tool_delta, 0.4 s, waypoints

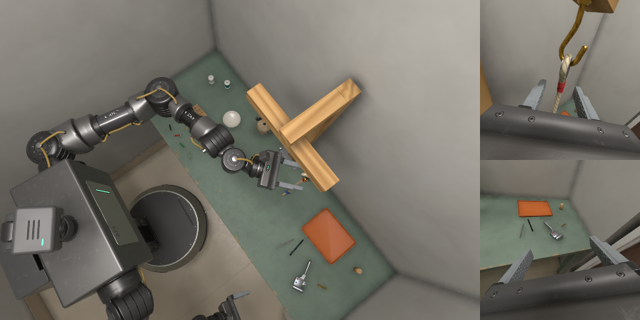R 47 1180 -324, 85 50 18, 41 -41 -81, 110. L 179 881 125, 97 12 -22, -22 1 -97, 54. Base. Camera 1410, 0 98 20, 100 0 0

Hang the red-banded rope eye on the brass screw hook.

R500500499500500500500 L497482424500500500500 B500500500
